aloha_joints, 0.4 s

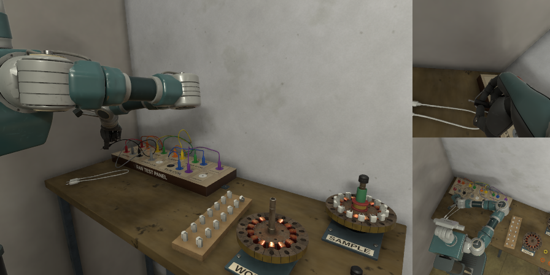R joints 82 21 -102 114 43 -53 68, 432 153 114, -4 13 -99, 73 69 6, 2, tips 17 34 107, 19 56 108, 7 45 63, -10 43 56, -22 42 51. Torso joints 758. Base. Camera -244 -690 439, 84 47 -28, 48 -88 -3
[1.435, 0.361, -1.774, 1.993, 0.748, -0.933, 1.193, 0.02, 0.017, 0.034, 0.107, 0.019, 0.056, 0.108, 0.007, 0.045, 0.063, -0.010, 0.043, 0.056, -0.022, 0.042, 0.051, 0.758, 0.000, 0.000, 0.000]

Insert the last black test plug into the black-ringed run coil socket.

[1.579, 0.422, -1.861, 2.097, 0.659, -1.077, 1.114, 0.00, 0.018, 0.042, 0.103, 0.020, 0.048, 0.104, 0.007, 0.045, 0.062, -0.011, 0.043, 0.056, -0.022, 0.042, 0.051, 0.759, 0.000, 0.000, 0.000]
